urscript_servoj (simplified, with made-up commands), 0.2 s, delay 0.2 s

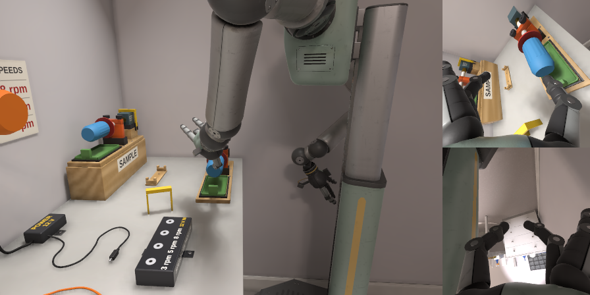R joints -42 15 -28 100 33 -94 86, -41 -222 717, -61 -17 -78, 10 -98 14, 25, tips 0 -22 145, 23 102 129, 0 21 146, -23 101 131. L joints 53 87 -118 128 17 10 71, 353 198 998, 50 -75 -43, -61 4 -79, 94, tips 0 58 146, 23 -103 129, 0 -54 147, -23 -102 129. Torso joints 875. Base. Camera -33 945 1241, 39 -88 -27, -91 -40 -1
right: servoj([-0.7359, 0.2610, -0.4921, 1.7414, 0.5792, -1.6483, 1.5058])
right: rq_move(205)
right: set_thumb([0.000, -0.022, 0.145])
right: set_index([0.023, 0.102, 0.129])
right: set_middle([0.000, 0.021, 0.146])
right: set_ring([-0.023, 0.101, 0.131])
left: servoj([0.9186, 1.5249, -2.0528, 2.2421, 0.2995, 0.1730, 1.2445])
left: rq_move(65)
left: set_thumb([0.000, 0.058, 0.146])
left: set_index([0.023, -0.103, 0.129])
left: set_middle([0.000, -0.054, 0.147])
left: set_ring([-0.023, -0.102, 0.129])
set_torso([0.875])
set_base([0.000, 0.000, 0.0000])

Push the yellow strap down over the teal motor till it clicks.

right: set_index([0.023, 0.102, 0.130])
right: set_ring([-0.023, 0.103, 0.128])
left: servoj([0.9990, 1.5938, -1.9490, 2.2574, 0.0540, 0.0965, 0.9198])
left: rq_move(63)
left: set_thumb([0.000, 0.057, 0.145])
left: set_index([0.023, -0.104, 0.128])
left: set_middle([0.000, -0.056, 0.147])
left: set_ring([-0.023, -0.104, 0.128])
set_base([0.000, 0.000, -0.0001])
